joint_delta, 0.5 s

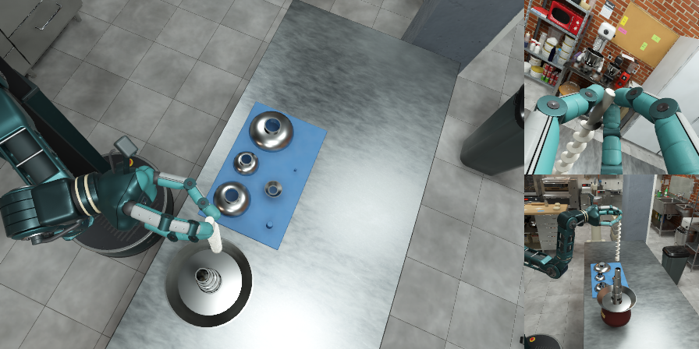R joints 14 71 96 69 -85 77, 700 27 1516, 97 26 0, 26 -97 1, 10, tips 0 -17 156, 9 5 154, -10 6 153. Torso joints 712. Base. Camera 802 -28 2019, -15 31 -94, 82 58 6

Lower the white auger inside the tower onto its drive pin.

R581510447583497453490t500528484i486491491m513492492 B500500500
